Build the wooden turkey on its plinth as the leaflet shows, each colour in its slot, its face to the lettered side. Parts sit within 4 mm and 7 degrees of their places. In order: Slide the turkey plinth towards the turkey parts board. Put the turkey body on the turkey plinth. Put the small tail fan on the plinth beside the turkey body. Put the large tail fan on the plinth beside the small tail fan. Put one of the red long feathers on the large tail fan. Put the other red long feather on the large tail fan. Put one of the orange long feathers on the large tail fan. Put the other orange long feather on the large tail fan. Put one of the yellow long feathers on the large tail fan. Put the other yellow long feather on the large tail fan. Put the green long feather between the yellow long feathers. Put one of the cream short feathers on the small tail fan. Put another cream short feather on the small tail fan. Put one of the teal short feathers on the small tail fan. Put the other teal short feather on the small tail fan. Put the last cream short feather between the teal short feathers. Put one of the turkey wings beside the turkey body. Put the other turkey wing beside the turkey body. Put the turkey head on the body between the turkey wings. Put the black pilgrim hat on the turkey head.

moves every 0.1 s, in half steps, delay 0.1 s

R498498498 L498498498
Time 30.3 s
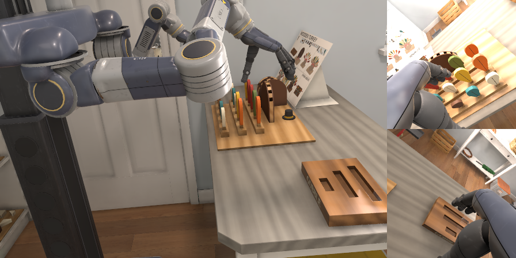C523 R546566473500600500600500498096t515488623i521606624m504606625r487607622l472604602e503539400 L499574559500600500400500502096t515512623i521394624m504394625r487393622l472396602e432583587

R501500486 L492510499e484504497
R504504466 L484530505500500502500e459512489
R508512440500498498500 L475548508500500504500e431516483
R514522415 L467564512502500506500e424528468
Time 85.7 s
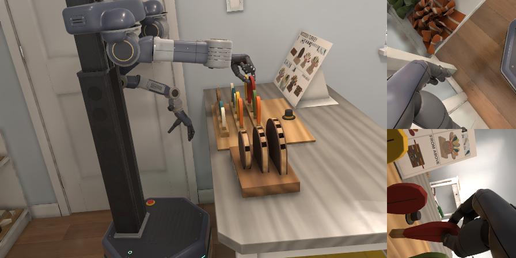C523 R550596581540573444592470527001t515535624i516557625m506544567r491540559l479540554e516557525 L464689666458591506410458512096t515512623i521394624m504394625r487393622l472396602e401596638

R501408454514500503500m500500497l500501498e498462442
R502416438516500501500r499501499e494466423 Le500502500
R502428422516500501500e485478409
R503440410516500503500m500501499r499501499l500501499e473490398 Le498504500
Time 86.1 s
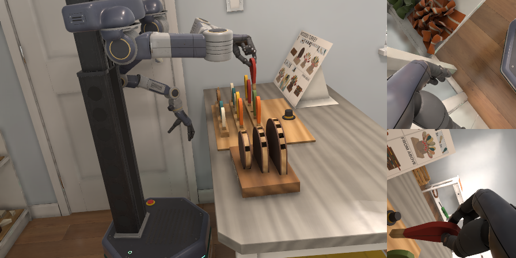C523 R551576572539579453592469523001t515535624i516557625m506544564r490541557l479541552e516548512 L464689666458591506410458512096t515512623i521394624m504394625r487393622l472396602e402595638

R503452402518502503500e462496389
R501466398520500503500
R502474396520500503500r500502499
R502484394518500503500
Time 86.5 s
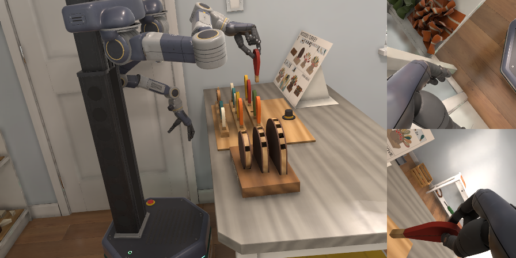C523 R552566551537586465593468519001t515535624i516557625m506545563r490542556l478542551e507547488 L464689666458591506410458512096t515512623i521394624m504394625r487393622l472396602e402595638

R502486394518502503500e417534406
R502490394520502503500e410544417
R500494394522500504500e401552429
R500498394520500501500e400552445
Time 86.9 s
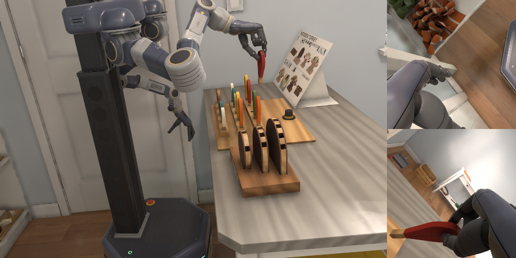C523 R552563528534591477594468514001t515535624i516557625m506545563r490543556l478542551e489556467 L464689666458591506410458512096t515512623i521394624m504394625r487393622l472396602e401596638

R500500392520500501500e403552461
R500502392522500504500e414548476
R500502394522502504500e425542485
R500504394520502503500e436534491
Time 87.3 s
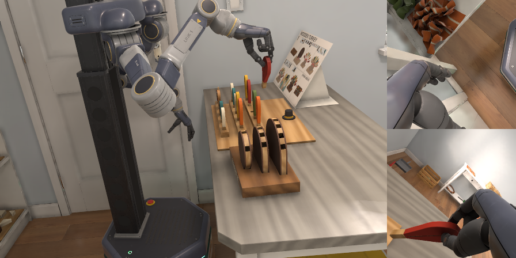C523 R552563505532594493595469509001t515535624i516557625m506545563r490543556l478542551e468568458 L464689666458591506410458512096t515512623i521394624m504394625r487393622l472396602e401596638

R500504394520500503500e448528496
R500504394520500503500e462522499
R500504396520500503500e474514500
R500506396520500501500e482504499
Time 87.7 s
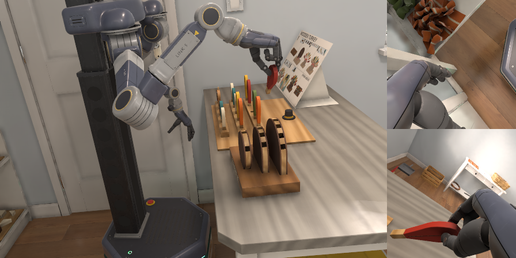C523 R552564481530595508595470503001t515535624i516557625m506545563r490543556l478542551e456574457 L464689666458591506410458512096t515512623i521394624m504394625r487393622l472396602e401596638

R502510396518500501500
R502514396518502503500
R501520398518502503500
R501528400518500503500
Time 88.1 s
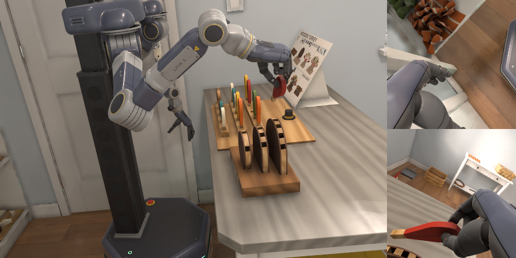C523 R553567458528594522596472499001t515535624i516557625m506545563r490543556l478542551e454574457 L464689666458591506410458512096t515512623i521394624m504394625r487393622l472396602e401596638

R501536402518500503500e516480495
R501544408516500503500e520476495
R500554414514502503500e528478498
R502562422514502501500e538476499
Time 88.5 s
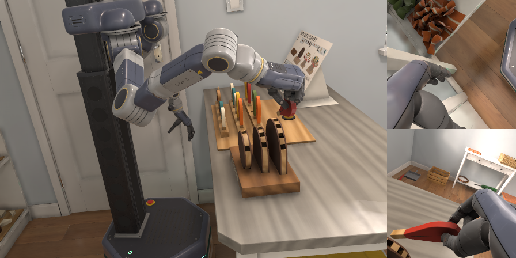C523 R553575437525590535597475496001t515535624i516557625m506545563r490543556l478542551e458570456 L464689666458591506410458512096t515512623i521394624m504394625r487393622l472396602e401596638

R501568436514502501500e542474501
R501568458510500503500
R499558484506500502500
R497538510504502500500
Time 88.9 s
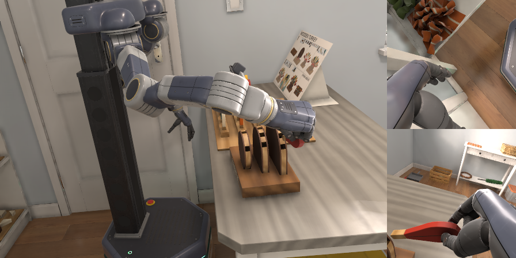C523 R554590423524586545597477493001t515535624i516557625m506545563r490543556l478542551e467565457 L464689665458591506410458512096t515512623i521394624m504394625r487393622l472396602e402596638

R497520520502502500500
Rt503514495i502488496
hold
R498498502
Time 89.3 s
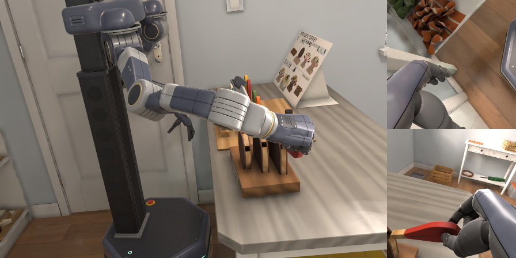C523 R554595425524585546597477492001t515535624i516557625m506545563r490543556l478542551e466569458 L464689666458591506410458512096t515512623i521394624m504394625r487393622l472396602e402596638

hold
R498498504
R497500508498502504500
R497502512496504506500
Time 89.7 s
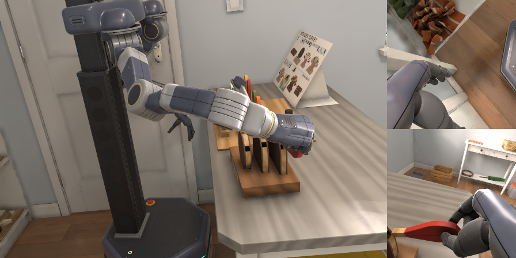C523 R554595425524585546597477492001t516535624i516557625m506545563r490543556l478542551e466569458 L464689666458591506410458512096t515512623i521394624m504394625r487393622l472396602e402596638

R497502514494504504500
R497500514496502502500
R497500512
R497500510
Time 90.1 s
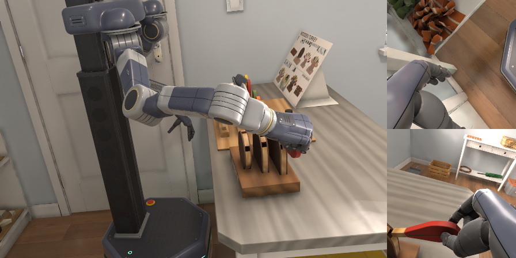C523 R553596428522588543598480490001t516535624i516557625m506545563r490543556l478542551e463573458 L464689666458591506410458512096t515512623i521394624m504394625r487393622l472396602e402596638

R497502512
R497502512
R499504514
R499504516
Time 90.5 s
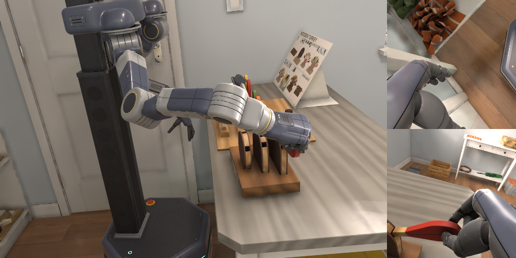C523 R553597429522588543597480490000t515536623i516558626m506545563r490543556l478542551e462575459 L464689665458591506410458512096t515512623i521394624m504394625r487393622l472396602e402596638

R499504516t503511497i502486495
R499504516
R499504514
R499504514
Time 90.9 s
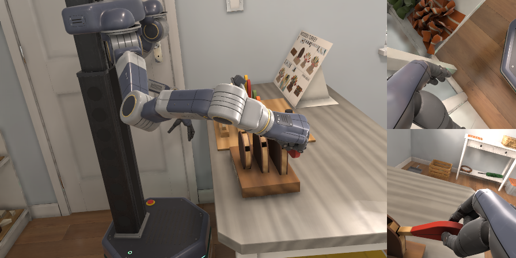C523 R553598431522588543598480490000t516536624i516558626m506545563r490543556l478542551e461577459 L464689666458591506410458512096t515512623i521394624m504394625r487393622l472396602e402596638

R499502514
R497502514
R497502514
R499502512
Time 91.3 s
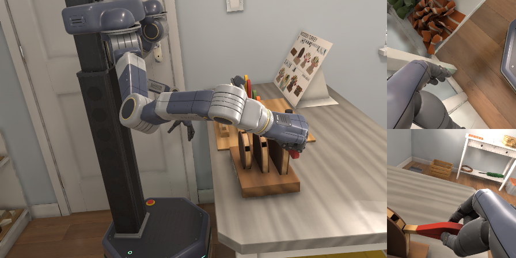C523 R553599434522588543598480490001t516536624i516558626m506545563r490543556l478542551e460579460 L464689665458591506410458512096t515512623i521394624m504394625r487393622l472396602e402596638

hold
R500500506
hold
hold
R502496500500498504500t501512496
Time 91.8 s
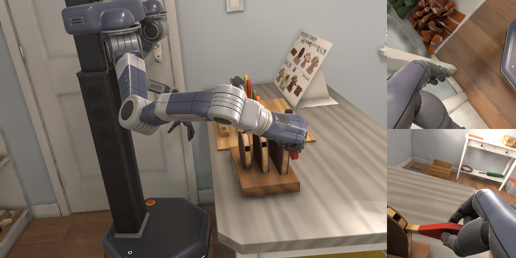C523 R553599434522588543598480490001t516536624i516557626m506545563r490543556l478542551e459580460 L464689665458591506410458512096t515512623i521394624m504394625r487393622l472396602e402596638

R506494494499496508500
R511492493499496512500
R510494495497494514500
R510494499497492516500
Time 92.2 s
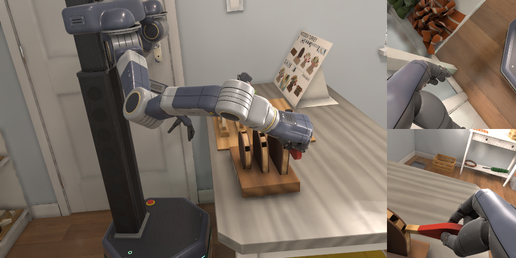C523 R554599433515589543599487493001t516536624i516557626m506545563r490543556l478542551e463575459 L464689666458591506410458512096t515512623i521394624m504394625r487393622l472396602e402596638

R510494499497494516500
R510494499497494516500
R510494501497494514500
R506494504499496508500
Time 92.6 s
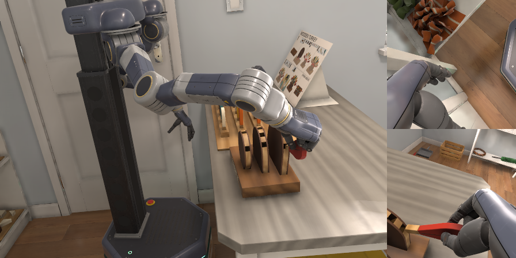C523 R556598432501591542600499498001t516536624i516557626m506545563r490543556l478542551e472565459 L464689666458591506410458512096t515512623i521394624m504394625r487393622l472396602e402596638

R500498506
hold
hold
hold
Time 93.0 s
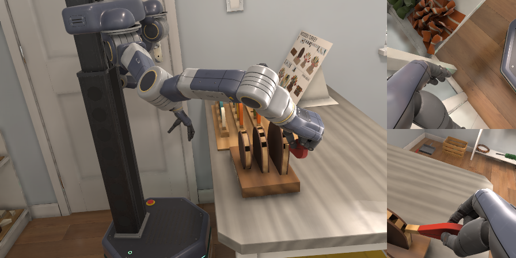C523 R557598433499591542600501499001t516536624i516557626m506545563r490543556l478542551e475563459 L464689666458591506410458512096t515512623i521394624m504394625r487393622l472396602e401596638

hold
hold
R498498504
R498496506
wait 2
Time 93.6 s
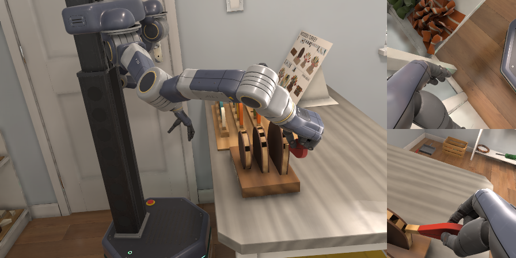C523 R557598433499591542600501499001t516536624i516557626m506545563r490543556l478542551e474563459 L464689666458591506410458512096t515512623i521394624m504394625r487393622l472396602e401596638

hold
R498498504
R496500504500502500500
R496502504
R495502508
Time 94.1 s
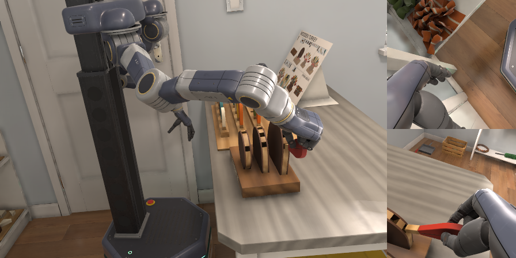C523 R556598434499591542600501499001t516536624i516557626m506545563r490543556l478542551e473564459 L464689666458591506410458512096t515512623i521394624m504394625r487393622l472396602e401596638

R497502512
R497502512
R497502510e490504497
R497502510
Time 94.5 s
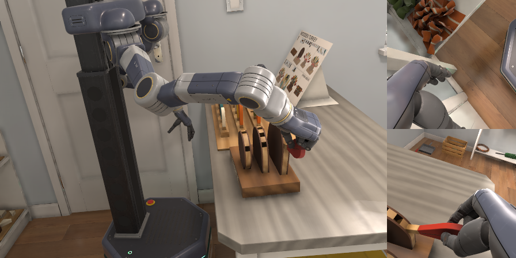C523 R556599435499591542600502499001t516536624i516557626m506545563r490543556l478542551e472566459 L464689666458591506410458512096t515512623i521394624m504394625r487393622l472396602e401596638

R499500512
R499502512
R497502512
R497502512
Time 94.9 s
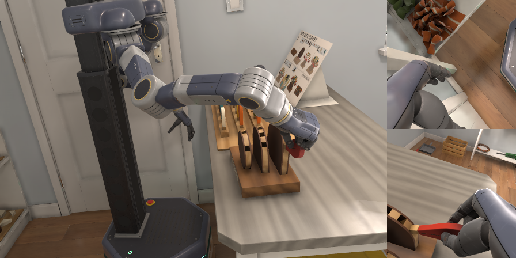C523 R556600437499591542600502499001t516536624i516557626m506545563r490543556l478542551e470568459 L464689666458591506410458512096t515512623i521394624m504394625r487393622l472396602e402596638

R497502512
R497502512
R497502512
R497500510
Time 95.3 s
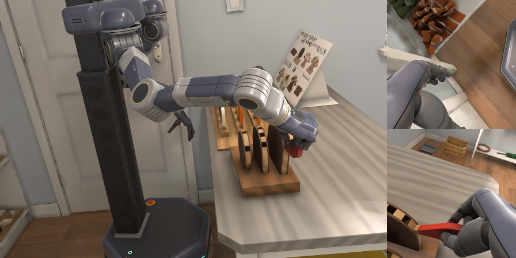C523 R556601440499591542600501499001t516536624i516557626m506545563r490543556l478542551e468570459 L464689666458591506410458512096t515512623i521394624m504394625r487393622l472396602e402596638

R497500508
hold
hold
R494500506500500496500
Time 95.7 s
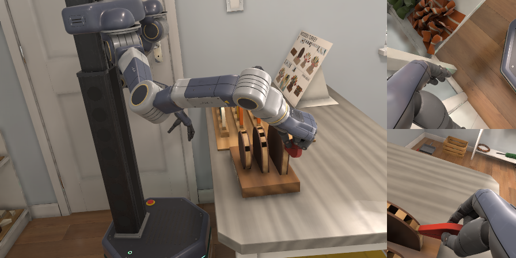C523 R556601440500591542600501498001t515536624i516558626m506545563r490543556l478542551e468571459 L464689665458591506410458512096t515512623i521394624m504394625r487393622l472396602e402596638

R488498505499500490500
R482496505499500488500
R484496503499500490500
R490498503
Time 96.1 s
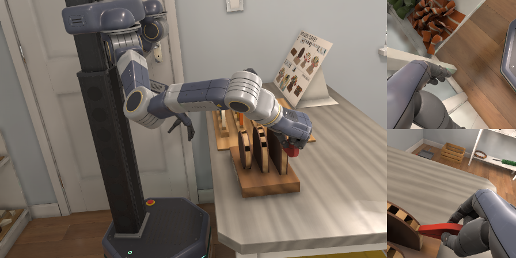C523 R553601440506591541600495498001t515536624i516558626m506545563r490543556l478542551e464575459 L464689665458591506410458512096t515512623i521394624m504394625r487393622l472396602e402596638

R496498504500500498500
hold
hold
Rt500506498i501493498
R498500504t499500500i500499500
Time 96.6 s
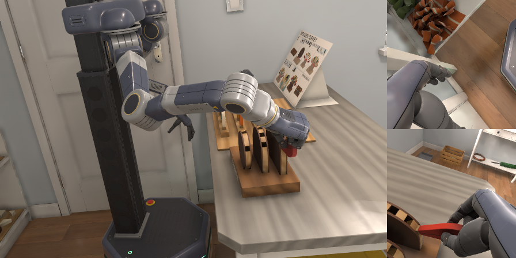C523 R553601440507591541600493498001t515536624i516558626m506545563r490543556l478542551e462576460 L464689666458591506410458512096t515512623i521394624m504394625r487393622l472396602e402596638

Rt500499500i500501500
R498498502t501497500i500503500
R498492500t501496500i500504500
R498484498t500492500i499509500m500500502r500499502l500499501
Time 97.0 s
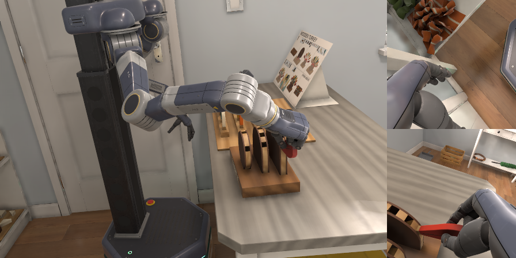C523 R553601441507591541600493498004t515534624i516559626m506545563r490543556l478542551e462576460 L464689666458591506410458512096t515512623i521394624m504394625r487393622l472396602e402596638

R498464494t500491500i499510499m500499506r500496504l501497503
R498444494m500499504r500499505l500499504
R497436508i500503500m500498505r500499503l500499503e495472488
R496438530m500499504r500501504l500501504
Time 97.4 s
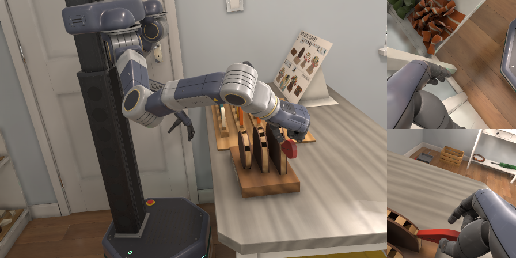C523 R553594439507591541600493498017t515525624i515570625m506544568r490541559l478540554e463573458 L464689666458591506410458512096t515512623i521394624m504394625r487393622l472396602e402596638

R494446560m500499504r500500504l501499504
R496454588l501499504
R497468602m500500502r500500502
R496478606e487524507
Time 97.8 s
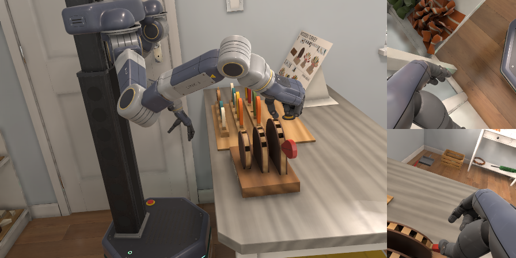C523 R552582451507591541600493498018t515523624i515571626m506543572r490541564l479539559e460573457 L464689666458591506410458512096t515512623i521394624m504394625r487393622l472396602e401596638

R496488608m500501502r500499501e489522507
R496494608r500499501e497522510
R496502608e503524514
R496506608e507522515
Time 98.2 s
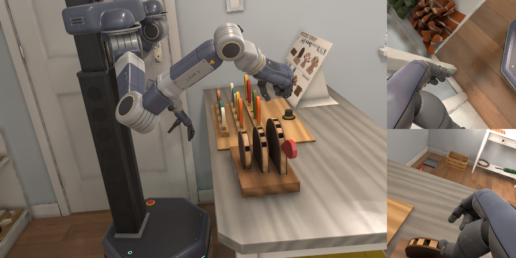C523 R552580475507591541600493498018t515523624i515571626m506543574r490540566l479539560e458578459 L464689666458591506410458512096t515512623i521394624m504394625r487393622l472396602e401596638

R496508608e513520515
R496510608500500502500e517518515
R496512608e523514516
R498510608e527510514
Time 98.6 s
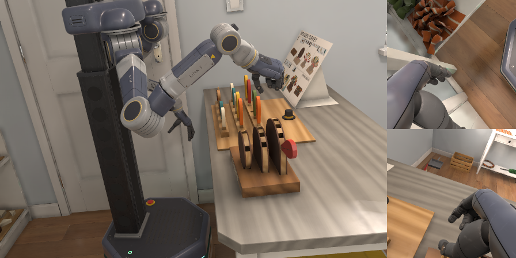C523 R552582498507591541600494498019t515523624i515571626m506543574r490540566l479539560e460583463 L464689666458591506410458512096t515512623i521394624m504394625r487393622l472396602e402596638

R498510606e533508516
R496510606e539506519
R496508608e545502521
R496506608e552498526
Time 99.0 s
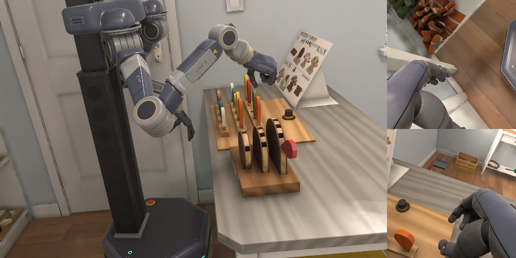C523 R551584522506591541600494498019t515523624i515571626m506543574r490540566l479539560e468584466 L464689666458591506410458512096t515512623i521394624m504394625r487393622l472396602e401596638

R496504606e558494530
R496506606e562492535
R496506606e563492543
R494508608e564490551
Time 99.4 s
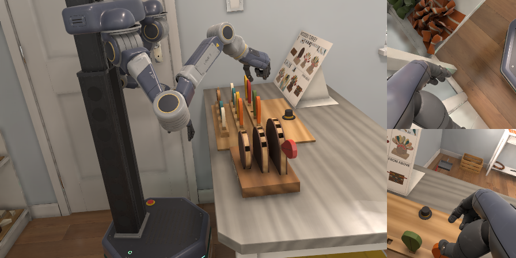C523 R551586546506591541600494498019t515523624i515570626m506543574r490540566l479539560e481583473 L464689666458591506410458512096t515512623i521394624m504394625r487393622l472396602e401596638

R496508606500500502500e564490557
R496510606e562490563
R496512606e557490568
R494516604e549492570
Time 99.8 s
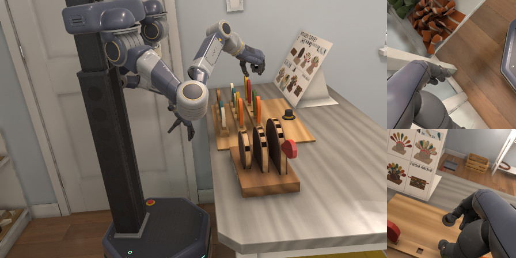C523 R551588569505591540600495498019t515523624i515570626m506543574r490540566l479539560e495581485 L464689666458591506410458512096t515512623i521394624m504394625r487393622l472396602e402596638

R495520600e541496571
R495524592e531498568
R497528570e518504551
R497526544e508508533
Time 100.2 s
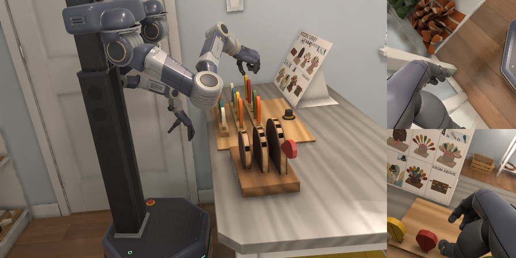C523 R551593592505591540600495498019t515523624i515570626m506543574r490540566l479539560e505579501 L464689666458591506410458512096t515512623i521394624m504394625r487393622l472396602e401596638

R497514518
R498502504
hold
hold
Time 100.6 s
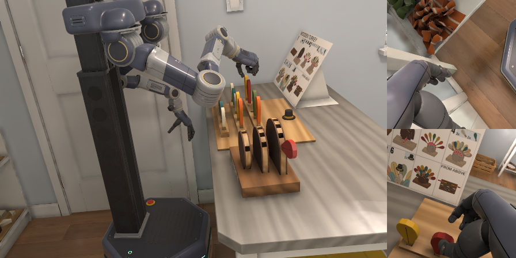C523 R551596598505591540600495498019t515523624i515570626m506543574r490540566l479539560e506580506 L464689666458591506410458512096t515512623i521394624m504394625r487393622l472396602e401596638

hold
hold
R498500496
R498500494
hold
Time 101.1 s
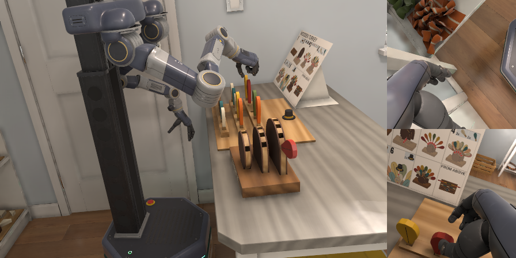C523 R551597597505591540600495498019t515523624i515570626m506543574r490540566l479539560e506580505 L464689666458591506410458512096t515512623i521394624m504394625r487393622l472396602e401596638

hold
hold
R496516500t500504500i500494500
R496532500
R498538500i500494500
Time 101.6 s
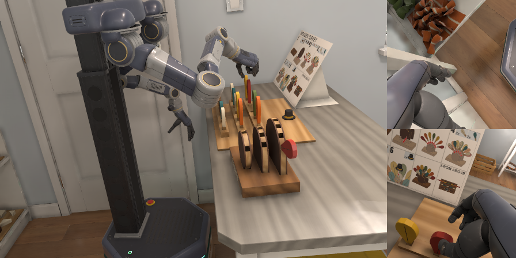C523 R550598597505591540600495498017t515524624i515569626m506543574r490540566l479539560e505581505 L464689666458591506410458512096t515512623i521394624m504394625r487393622l472396602e401596638

R498538500t500503501i500494500
R498528498t500503501i501494500
R498514498t500504500i501494500e496502494
R500506498t500506500i501494500
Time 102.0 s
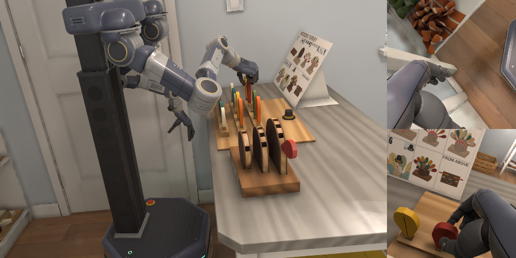C523 R550606598505591541600495498009t515528625i516561626m506544574r490540566l479539560e502586505 L464689666458591506410458512096t515512623i521394624m504394625r487393622l472396602e401596638

Rt499506500i500494500
Rt499505500i500494500
Rt500504498i500495498
Rt501509496i502489495m500500498r500500498l500501498
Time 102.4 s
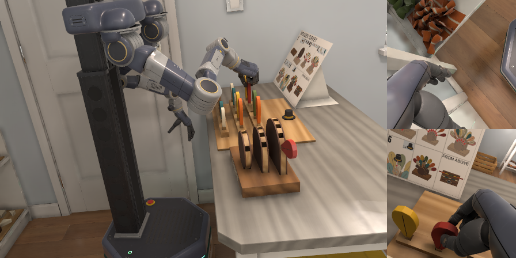C523 R551607597505591541600495498002t515533625i516557627m506544574r490540566l479539560e502585504 L464689666458591506410458512096t515512623i521394624m504394625r487393622l472396602e401596638

R498498500t502515494i503485493m500500497r500500497l501500497
R498494500m500500497r500500497l501500497
R498488498m500500497r500500497l501501497
R496474498t502514496m500500497r500500497l501500498
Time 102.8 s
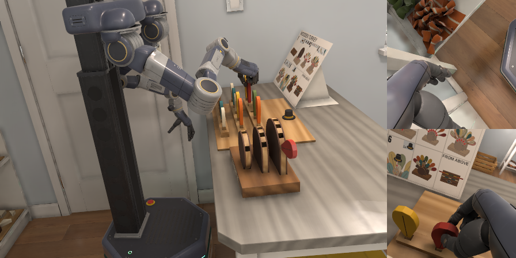C523 R550606597505591540600495498001t515533624i517555625m507544571r490540563l479539557e502585504 L464689666458591506410458512096t515512623i521394624m504394625r487393622l472396602e401596638

R498458498498498500500i502486495m500500497r500500497l500500498
R498438494490498499500m500500497r500500497l500500498
R499420486480500499500e541434517
R496410472472500498500m500500497r500501498l500501498e541420513
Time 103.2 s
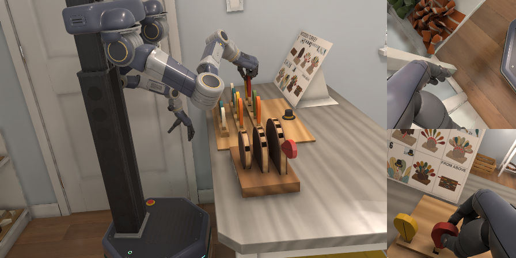C523 R551598597505593538600495499001t515534624i517555626m507544568r490540559l479540554e505580505 L464689666458591506410458512096t515512623i521394624m504394625r487393622l472396602e401596638

R495410456468498500500e533416508
R496418444466498500500m500500497r500501498l500501498e524420498
R497430434464500499500e517426491
R498446424464500499500e507438480
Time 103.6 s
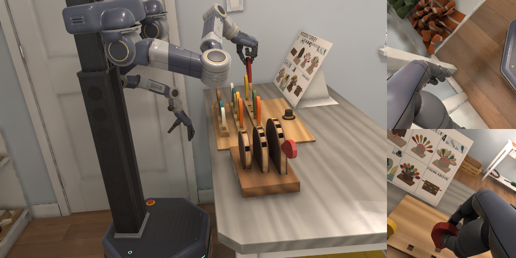C523 R550579587506599515600494501001t515533624i517555626m507544565r490541557l479541552e513562507 L464689666458591506410458512096t515512623i521394624m504394625r487393622l472396602e402596638

R498462418464498499500m500501499r499502499l500501500e499434464
R498484416462498499500e492420451
R496504414462500499500e482412445
R496522415464500501500e478430450
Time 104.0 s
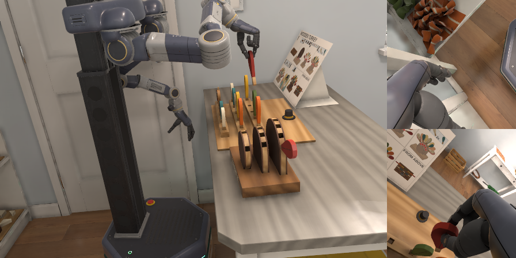C523 R550571569507599488600494503001t515533624i517555626m507545563r490543556l478542551e513547500 L464689666458591506410458512096t515512623i521394624m504394625r487393622l472396602e402595638

R498534418464500501500e481464463
R498546422464498499500e484490471
R498552422464498499500e484500469
R496556421464500499500e486502473
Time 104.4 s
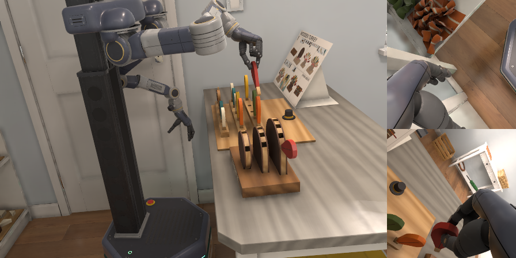C523 R550578549507592461600495505001t515533624i517555626m507545563r490543556l478542551e508537490 L464689666458591506410458512096t515512623i521394624m504394625r487393622l472396602e401596638

R496558419466500498500e484504471
R498556420468498498500e482506469
R500552424472500500500e484508473
R498540438480500501500e485504479
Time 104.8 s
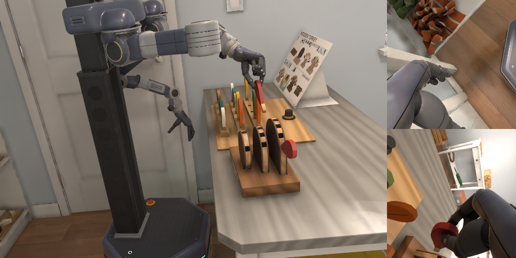C523 R549590531508578438600496507001t515533624i517555626m507545563r490543556l478542551e505538484 L464689666458591506410458512096t515512623i521394624m504394625r487393622l472396602e401596638

R499524456490500499500
R498510478496500500500
R498502494
hold
